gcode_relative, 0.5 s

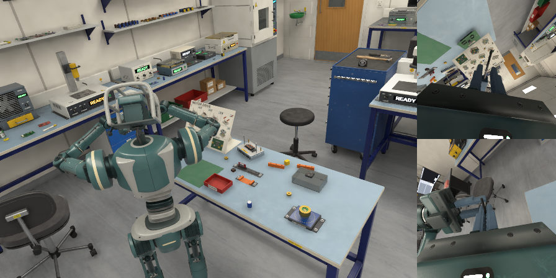R 520 -18 1120, 43 73 -53, 48 -69 -54, 3. L 531 14 1108, 49 -68 -55, 77 3 64, 18. Base. Camera -1157 7 1883, 84 -22 -50, -32 -94 -12

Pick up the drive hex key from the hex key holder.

T1 G91 G1 X0.0 Y0.0 Z0.0 A0.0 B0.0 C0.0 S0.4
T2 G91 G1 X-20.2 Y28.7 Z22.0 A0.1 B-0.5 C-0.1 S33.0
